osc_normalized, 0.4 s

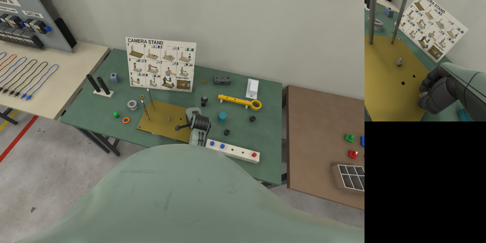R 550 -81 36, 1 1 -100, 100 -1 1, 17, tips 19 36 149, 32 72 151, 8 72 150, -13 51 68. Base. Camera 96 -4 882, 49 -3 -87, -6 -100 0

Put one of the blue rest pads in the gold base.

[0.000, 0.000, 0.000, 0.000, 0.000, 0.000, 0.38, -0.002, -0.048, -0.006, -0.007, 0.075, -0.006, 0.000, 0.063, 0.000, 0.000, -0.009, 0.044, 0.000, 0.000, 0.000]
